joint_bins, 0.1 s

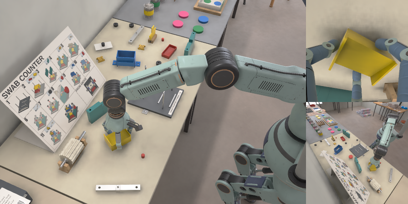R joints -39 59 47 -7 66 -30, 502 430 23, -1 0 -100, 32 95 0, 69, tips 0 -41 147, 37 21 147, -38 21 147. Torso joints 208. Base. Camera 19 873 1013, 38 -52 -77, -79 -61 2

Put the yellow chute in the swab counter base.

128 127 128 128 128 128 92 128 131 128 125 126 127 132 126 127 128 128 128 128
